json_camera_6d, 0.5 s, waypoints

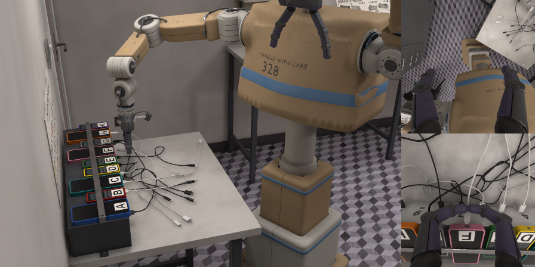R -254 62 1633, -2 90 44, 27 42 -86, 0, tips 0 -8 130, 0 7 131. L 237 -207 1117, 2 90 44, -72 -30 63, 126, tips 0 75 146, 0 -74 147. Base. Camera 870, -2 -90 -44
{"right": {"position": [-0.254, 0.062, 1.633], "rotation": [0.963, -0.103, 0.249, 0.269, 0.425, -0.865], "gripper": 0.000, "thumb": [0.000, -0.008, 0.130], "index": [0.000, 0.007, 0.131]}, "left": {"position": [0.237, -0.207, 1.117], "rotation": [-0.693, 0.330, -0.641, -0.721, -0.295, 0.627], "gripper": 0.126, "thumb": [0.000, 0.075, 0.146], "index": [0.000, -0.074, 0.147]}, "base": [0.000, 0.000, 0.000]}

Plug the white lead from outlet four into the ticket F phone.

{"right": {"position": [-0.263, 0.061, 1.629], "rotation": [0.963, -0.103, 0.250, 0.269, 0.425, -0.864], "gripper": 0.000, "thumb": [0.000, 0.000, 0.124], "index": [0.000, -0.007, 0.122]}, "left": {"position": [0.237, -0.207, 1.117], "rotation": [-0.693, 0.330, -0.641, -0.721, -0.295, 0.627], "gripper": 0.126, "thumb": [0.000, 0.075, 0.146], "index": [0.000, -0.074, 0.147]}, "base": [0.000, 0.000, 0.000]}
